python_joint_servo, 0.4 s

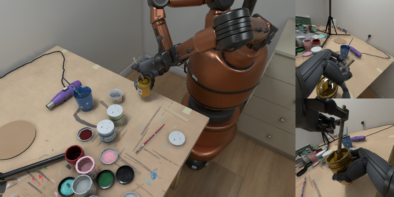R joints 0 80 13 114 -15 -76 43, 481 117 84, 35 89 -30, 93 -36 1, 57, tips 13 4 104, 17 73 105, 3 75 105, -11 76 102. L joints 32 49 35 133 5 -54 17, 512 69 186, 45 -71 -54, -83 -55 4, 1, tips 15 -28 90, 16 -45 91, 5 -38 53, -9 -36 47. Torso joints 148. Camera 599 828 784, -13 -67 -74, -98 19 0
right.servo_j([0.005, 1.402, 0.226, 1.984, -0.269, -1.330, 0.743])
right.gripper.move(0.057)
right.move_thumb(0.013, 0.004, 0.104)
right.move_index(0.017, 0.073, 0.105)
right.move_middle(0.003, 0.075, 0.105)
right.move_ring(-0.011, 0.076, 0.102)
left.servo_j([0.554, 0.861, 0.607, 2.314, 0.084, -0.941, 0.304])
left.gripper.move(0.001)
left.move_thumb(0.015, -0.028, 0.090)
left.move_index(0.016, -0.045, 0.091)
left.move_middle(0.005, -0.038, 0.053)
left.move_ring(-0.009, -0.036, 0.047)
torso.move(0.148)

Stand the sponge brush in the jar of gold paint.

right.servo_j([0.005, 1.400, 0.226, 1.985, -0.269, -1.331, 0.743])
right.gripper.move(0.042)
right.move_thumb(0.016, 0.047, 0.093)
right.move_index(0.017, 0.049, 0.102)
right.move_middle(0.003, 0.059, 0.103)
right.move_ring(-0.010, 0.069, 0.102)
left.servo_j([0.567, 0.927, 0.576, 2.295, 0.024, -0.973, 0.305])
left.gripper.move(0.000)
left.move_thumb(0.015, -0.034, 0.088)
left.move_index(0.017, -0.039, 0.088)
left.move_middle(0.005, -0.038, 0.052)
left.move_ring(-0.009, -0.037, 0.047)
